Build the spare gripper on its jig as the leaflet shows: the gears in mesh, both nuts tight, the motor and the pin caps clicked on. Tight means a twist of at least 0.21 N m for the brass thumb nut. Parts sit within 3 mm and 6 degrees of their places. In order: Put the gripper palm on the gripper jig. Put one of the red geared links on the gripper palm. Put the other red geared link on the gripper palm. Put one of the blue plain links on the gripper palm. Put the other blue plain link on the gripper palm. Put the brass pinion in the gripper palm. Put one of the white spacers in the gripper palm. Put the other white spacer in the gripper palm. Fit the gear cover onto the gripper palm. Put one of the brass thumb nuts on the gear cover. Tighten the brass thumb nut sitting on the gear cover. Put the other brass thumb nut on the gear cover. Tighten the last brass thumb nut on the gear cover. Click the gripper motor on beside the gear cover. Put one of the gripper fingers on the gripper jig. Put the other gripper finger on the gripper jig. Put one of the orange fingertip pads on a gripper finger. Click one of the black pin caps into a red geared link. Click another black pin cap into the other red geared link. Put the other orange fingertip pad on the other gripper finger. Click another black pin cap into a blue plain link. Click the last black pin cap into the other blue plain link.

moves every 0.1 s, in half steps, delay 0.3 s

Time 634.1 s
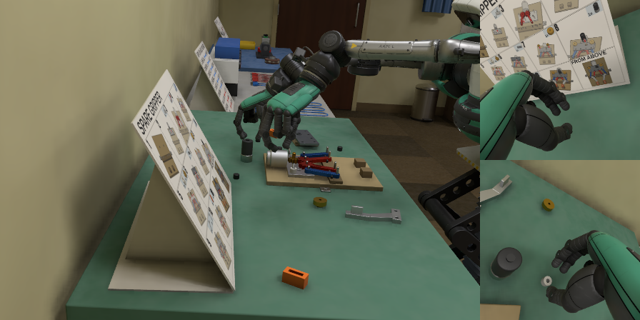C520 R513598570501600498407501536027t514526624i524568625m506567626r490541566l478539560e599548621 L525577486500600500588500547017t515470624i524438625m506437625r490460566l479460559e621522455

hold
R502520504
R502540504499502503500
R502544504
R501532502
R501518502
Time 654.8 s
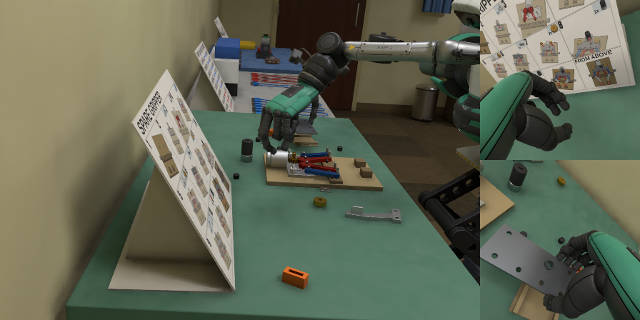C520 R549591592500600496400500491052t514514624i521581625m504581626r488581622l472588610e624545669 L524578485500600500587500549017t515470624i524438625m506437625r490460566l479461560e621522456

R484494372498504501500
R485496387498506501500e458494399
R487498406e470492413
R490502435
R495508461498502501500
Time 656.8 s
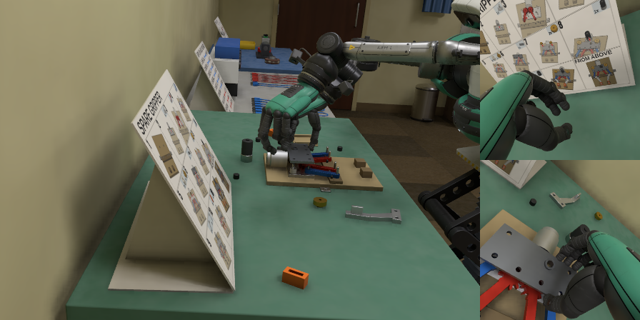C520 R543596545500600495400500501052t515514624i521581625m504581626r488581622l472588610e599546627 L524578485500600500587500549017t515470624i524438625m506437625r490460566l479461560e621523456

hold
hold
R500500500
hold
hold
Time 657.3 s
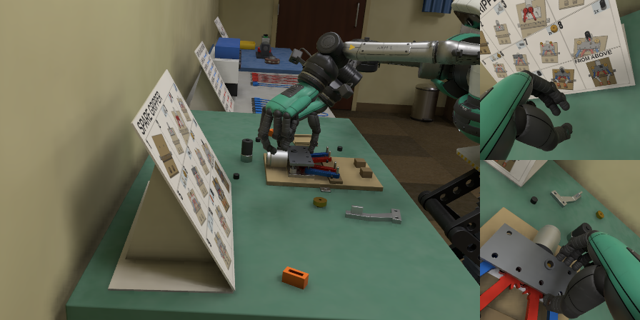C520 R543597545500600495400500501052t515514624i521581625m504581626r488581622l472588610e599546627 L524578485500600500587500549017t515470624i524438625m506437625r490460566l479461560e621523456

R500502500
R500506500
R502508499
R502508499
R502508499
R502510499
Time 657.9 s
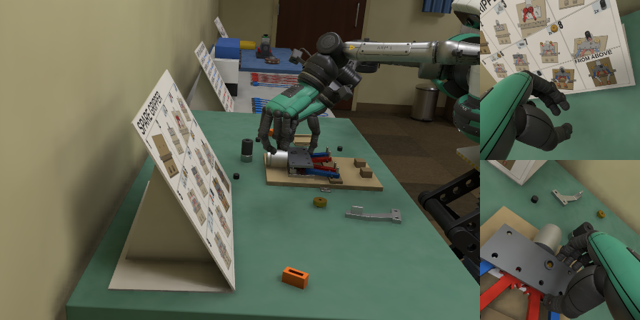C520 R543598545500600495400500501052t515514624i521581625m504581626r488581622l472588610e599547627 L524578485500600500587500549017t515470624i524438625m506437625r490460566l479461560e621523456

R500504500
hold
hold
Rt501518497i499490499m500494499r500497500 Lt500506500i500493500m501493500
Rt499500500i500499500m500499500r500499500l500501500 Lt500511500i500488500m501489500
Rt500499500i500501500m500501500r500501500
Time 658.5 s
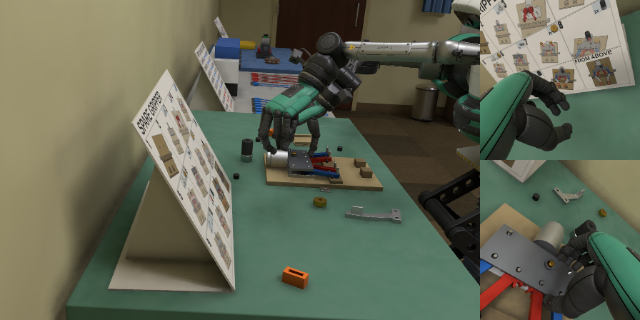C520 R543600545500600495400500501052t515514624i521581625m504581626r488581622l472588610e599548627 L524578485500600500587500549017t515470624i524438625m506437625r490460566l479461560e621523456

Rt500499500i501502500m500502500r500502500l500502499
Rt500499500i500502500m500503500r500503500l500502499
Rt500498500i500503500m500503500r500503500l500503499
Rt501491500i500507500m500507500r500507500l500506498
Ri500506500m500504500r500505500
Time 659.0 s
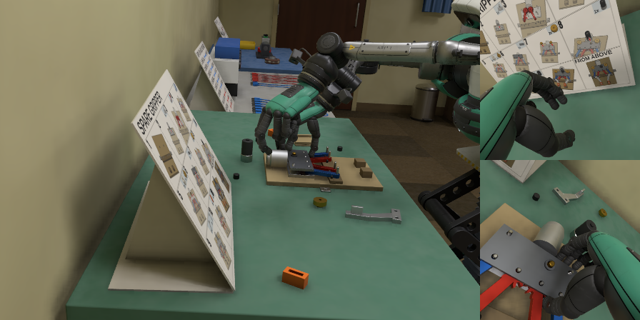C520 R543600545500600495400500501057t514511624i521583625m504583626r488583622l472589609e599548627 L524578485500600500587500549039t514480624i524426625m507426625r490460566l479461560e621523456

Ri500502500m500501500r500502500
Ri500498500l501500500
Rt503497500i500498500l500498501
Rl500497501
Rt504498500l500497501
Rl500497501
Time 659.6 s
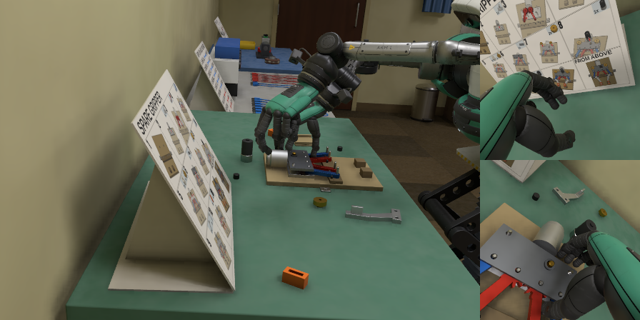C520 R543600545500600495400500501068t513505625i521588626m504588626r488588622l473595607e599548627 L524578485500600500587500549040t514481624i524426625m507426625r490460566l479461560e621523456

hold
R501498497t505499500
Rt505499499
hold
R501496497
Rt505500500
Rt506500501
hold
L506498500500498500500
L515498500500496500500
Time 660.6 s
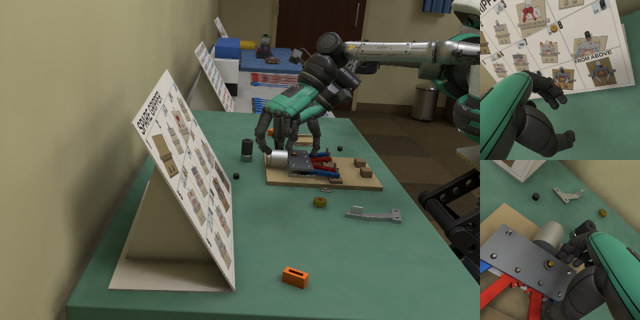C520 R543600545500600495400500500067t514505624i521588626m504588626r488588622l472590609e599548627 L524578485500600500587500549040t514481624i524426625m507426625r490460566l479461560e621523456

R501498497t506500500 L532510500500494500500
L554532499500490500500e525498477
R503496497t506500500 L572550500500486500500e527516467
L581558501500484500500e529530462
L578562500499486498500e527534465
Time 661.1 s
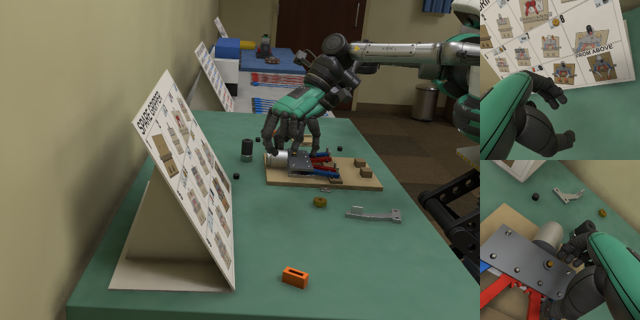C520 R543600545500600495400500500067t515505624i521588626m504588626r488588622l472590609e599548627 L529579485500600500585500552040t514481624i524426625m507426625r490460566l479461560e623523454

R501494497 L565556501499488498500e520522476
R501484497 L546546500499490498500
R501468497t504499501 L526538500499492498500
R502458514503496501500t497500500e504474516 L511526500e498518496
R505452543503486501500t495501500 L503512501
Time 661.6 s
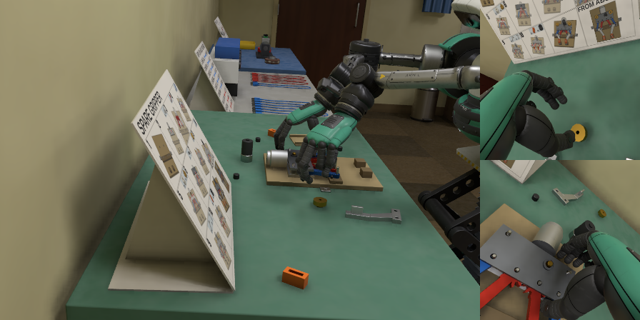C520 R543599545500600495400500500066t518506624i521588626m504588626r488588622l472590609e599548627 L547594486499600500578501562040t514481624i524426625m507426625r490460566l479461560e630528445

R507454575502478499500
R511458599502472499500t498500500 L501498502
R514464611502468499500e550492609
R514466616502468499500e560492607
R515466613504468498500
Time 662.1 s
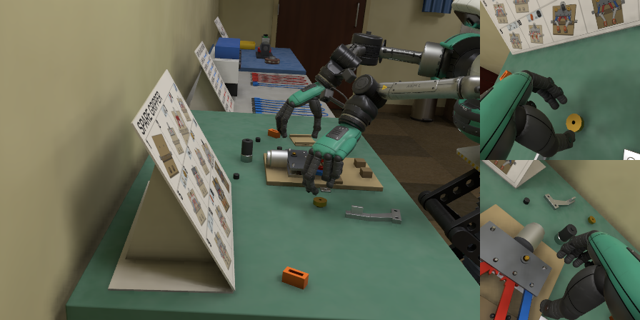C520 R545588556500600496401500489066t515506624i521588626m504588626r488588622l472590609e602543636 L549599485500600500577500564040t514481624i524426625m507426625r490460566l479461560e630531444

R514470611504470498500
R511472599502472499500
R509478585502476499500
R509486563502482499500
R505500539501490497500
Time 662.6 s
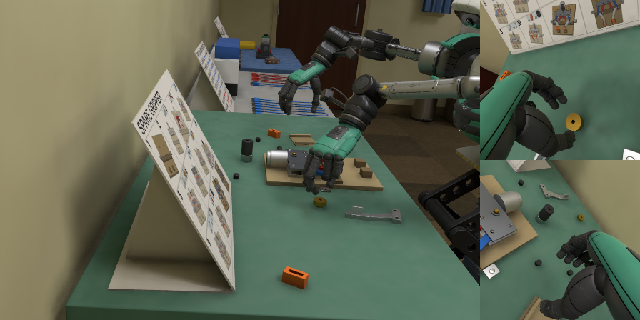C520 R548579585499600499408499462067t515506625i521588626m504588626r488588622l472590609e617542662 L549599485500600500577500564040t514481624i524426625m507426625r490460566l479461560e630531444

R504508520501494497500
hold
hold
hold
hold
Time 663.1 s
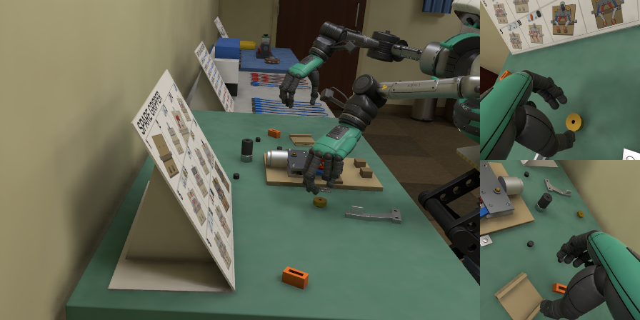C520 R550578597500600500413500451067t515506625i521588626m504588626r488588622l472590609e626544671 L549599485500600500577500564040t514481624i524426625m507426625r490460566l479461560e630531444

L503520501
L503540503503500501500
L503544503
L502534499
R500500500 L502518499
hold
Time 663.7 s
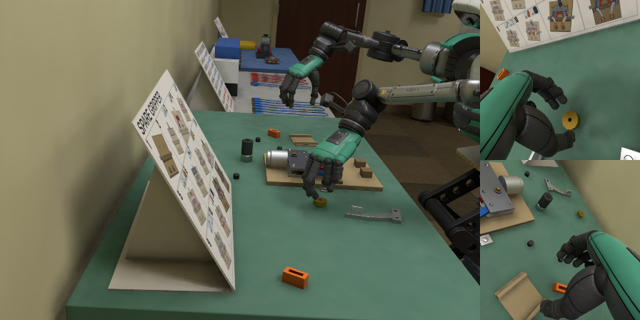C520 R550578597500600500413500451067t515506625i521588626m504588626r488588622l472590609e626544671 L550603486500600500577500564040t514481624i524426625m507426625r490460566l479461560e629533444

hold
L500500500
Lt501498500i499503500m500502500
Lt501495500i499505500m500504500
Li500505500
Li500505500m500504500
Lt500497500i500505500m500504500
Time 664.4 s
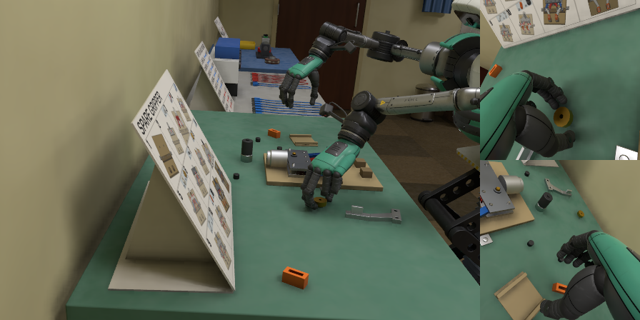C520 R550578597500600500413500451067t515506625i521588626m504588626r488588622l472590609e626544671 L550607486500600501577500564039t515480624i524426625m507426625r490460566l479461560e629534444

L500498500i500505500m500504500
Lt500497500i500505500m500504500
Lt500497500i500505500m500504500
Lt500502500i500499500m500502500
Lt500493499i499503499m499502499l500500499
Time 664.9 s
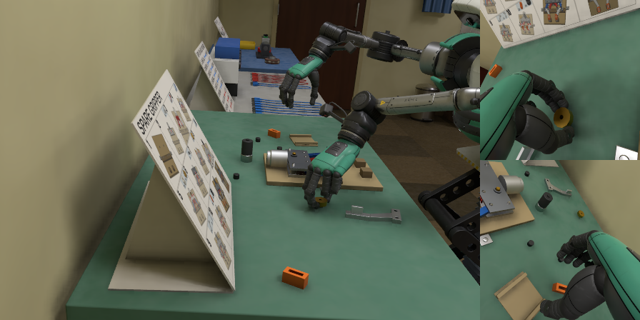C520 R550578597500600500413500451067t515506625i521588626m504588626r488588622l472590609e626544671 L550607486500600501577500564026t515475624i524434625m507433625r490460566l479461560e629534444

Lt501484496i499507497m499505497r500500497l501500497
Lt502478494i499511497m499508497
Lm500509497r500500497l501499497
Li498511497m500510497r500500497l501499497
hold
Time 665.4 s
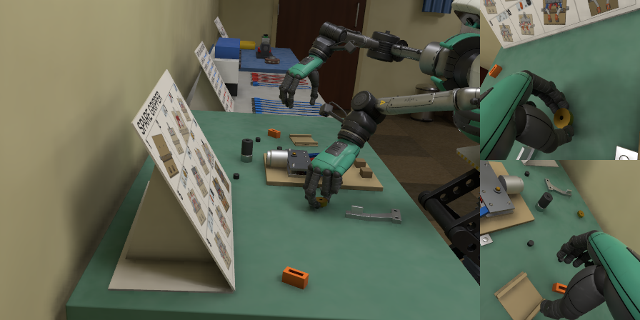C520 R550578597500600500413500451067t515506625i521588626m504588626r488588622l472590609e626544671 L550607486500600501577500564022t515473624i524436625m506435624r490460564l479461558e629534444

Lr500500497l500500498
Lr500500497l500500498
L502494499
L502486499t502480494r500499498l500499498
L500476500
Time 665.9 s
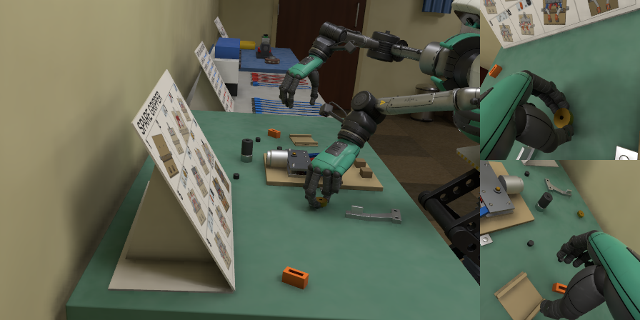C520 R550578597500600500413500451067t515506625i521588626m504588626r488588622l472590609e626544671 L550607486500600501577500564022t515473624i524437625m506435625r490460560l479460554e629534444

L500468500
L500466500r500499499l500499499
L501472502
L500484500
Lr499499499
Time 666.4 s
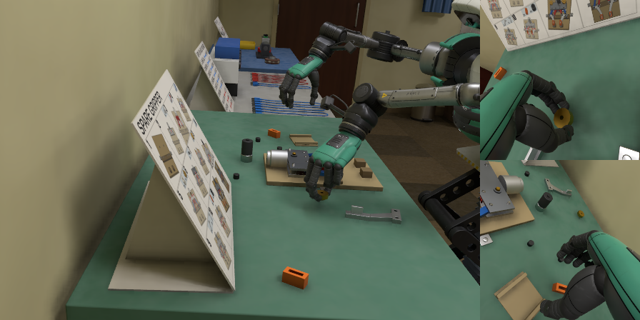C520 R550578597500600500413500451067t515506625i521588626m504588626r488588622l472590609e626544671 L550602486499600501577500564022t515473624i524437625m506435625r490459558l479459552e630533444

L502498499
hold
L501496502
L497480508498498501500
L492466518498494501500
L483466548500488500500
